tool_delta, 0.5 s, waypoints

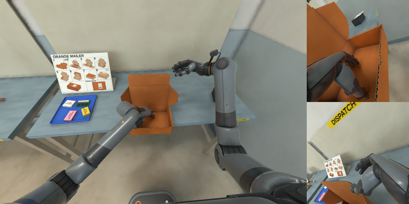R 121 324 520, -91 41 -8, -6 7 100, 42, tips 17 18 123, 26 76 125, 6 76 124, -15 76 121. L -44 614 403, 0 100 2, -72 2 -69, 83, tips 17 3 124, 28 -96 125, 6 -97 124, -17 -97 121. Base. Camera 1495, 0 73 68, 100 0 0

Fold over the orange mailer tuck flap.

R499500500500500500499t500500500i500500500m500500500r500500500 L500503530499501497499t500500500i500500500m500500500r500500500 B500500500
